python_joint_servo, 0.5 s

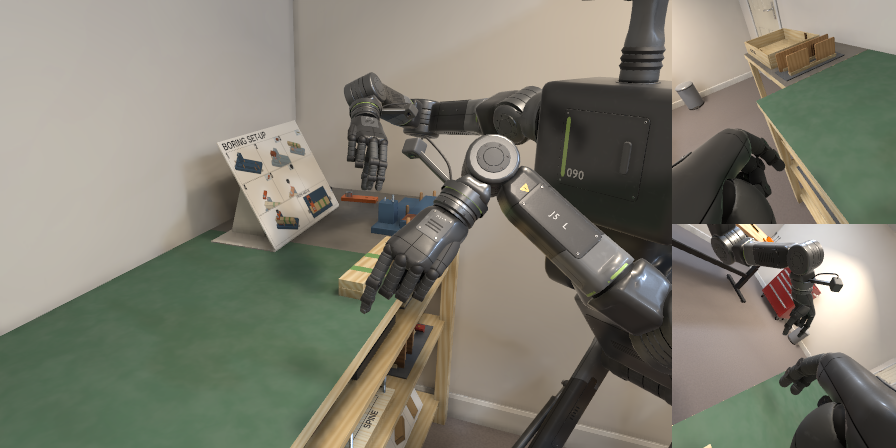R joints -20 81 36 123 117 -61 -45, 355 -295 232, 26 18 -95, 36 89 26, 78, tips 15 1 125, 24 94 126, 6 94 125, -10 40 66, -21 39 60. L joints 55 13 -47 105 15 -99 82, 545 26 174, 23 -33 -91, -90 -43 -7, 44, tips 14 -6 125, 15 -87 125, 6 -44 74, -10 -40 66, -21 -39 59. Torso joints 319. Base. Camera 929 560 498, -48 -82 -32, -86 50 0
right.servo_j([-0.341, 1.410, 0.623, 2.147, 2.050, -1.056, -0.783])
right.gripper.move(0.078)
right.move_thumb(0.015, 0.001, 0.125)
right.move_index(0.024, 0.094, 0.126)
right.move_middle(0.006, 0.094, 0.125)
right.move_ring(-0.010, 0.040, 0.066)
right.move_little(-0.021, 0.039, 0.060)
left.servo_j([0.967, 0.233, -0.818, 1.827, 0.262, -1.736, 1.439])
left.gripper.move(0.044)
left.move_thumb(0.014, -0.006, 0.125)
left.move_index(0.015, -0.087, 0.125)
left.move_middle(0.006, -0.044, 0.074)
left.move_ring(-0.010, -0.040, 0.066)
left.move_little(-0.021, -0.039, 0.059)
torso.move(0.319)
base.move(0.000, 0.000, 0.000)

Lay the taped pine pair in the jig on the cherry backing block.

right.servo_j([-0.364, 1.301, 0.449, 2.020, 2.203, -1.243, -1.469])
right.gripper.move(0.079)
right.move_thumb(0.015, 0.000, 0.125)
right.move_index(0.024, 0.094, 0.125)
right.move_middle(0.006, 0.095, 0.125)
right.move_ring(-0.011, 0.040, 0.066)
right.move_little(-0.022, 0.039, 0.060)
left.servo_j([0.967, 0.232, -0.819, 1.826, 0.261, -1.736, 1.439])
left.move_thumb(0.015, -0.006, 0.125)
left.move_index(0.015, -0.088, 0.125)
